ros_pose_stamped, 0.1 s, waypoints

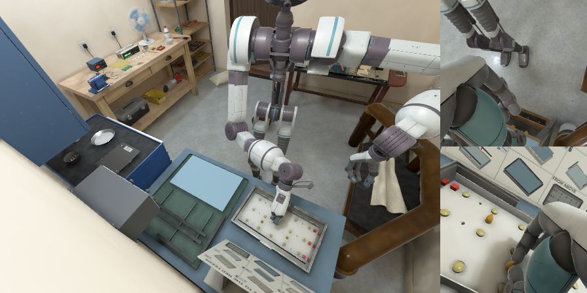R 610 170 13, 7 3 -100, 97 -25 6, 0, tips 24 45 133, 27 69 134, 9 54 85. L 416 460 205, 39 24 -89, 67 58 46, 25, tips 22 -36 153, 30 -81 154, 6 -81 155. Base. Camera 1038 142 992, -59 -33 -74, -38 92 -10
right_pose: {position: {x: 0.6101, y: 0.1701, z: 0.0128}, orientation: {x: 0.788, y: 0.614, z: 0.036, w: 0.007}}
right_gripper: {position: 0.0000}
right_thumb: {thumb_x: 0.0241, thumb_y: 0.0447, thumb_z: 0.1326}
right_index: {index_x: 0.0274, index_y: 0.0690, index_z: 0.1341}
right_middle: {middle_x: 0.0090, middle_y: 0.0541, middle_z: 0.0851}
left_pose: {position: {x: 0.4156, y: 0.4600, z: 0.2045}, orientation: {x: 0.412, y: 0.880, z: 0.197, w: 0.131}}
left_gripper: {position: 0.0248}
left_thumb: {thumb_x: 0.0215, thumb_y: -0.0356, thumb_z: 0.1531}
left_index: {index_x: 0.0295, index_y: -0.0808, index_z: 0.1545}
left_middle: {middle_x: 0.0062, middle_y: -0.0807, middle_z: 0.1549}
base: {forward: 0.0000, left: 0.0000, turn_left: 0.000}

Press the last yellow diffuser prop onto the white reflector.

right_pose: {position: {x: 0.6107, y: 0.1696, z: 0.0003}, orientation: {x: 0.789, y: 0.614, z: 0.026, w: 0.009}}
right_thumb: {thumb_x: 0.0250, thumb_y: 0.0477, thumb_z: 0.1319}
right_index: {index_x: 0.0281, index_y: 0.0662, index_z: 0.1340}
right_middle: {middle_x: 0.0090, middle_y: 0.0542, middle_z: 0.0852}
left_pose: {position: {x: 0.4177, y: 0.4602, z: 0.2043}, orientation: {x: 0.415, y: 0.878, z: 0.200, w: 0.131}}
left_gripper: {position: 0.0246}
left_thumb: {thumb_x: 0.0215, thumb_y: -0.0351, thumb_z: 0.1531}
left_index: {index_x: 0.0305, index_y: -0.0801, index_z: 0.1545}
left_middle: {middle_x: 0.0062, middle_y: -0.0808, middle_z: 0.1549}
base: {forward: 0.0004, left: -0.0003, turn_left: 0.001}
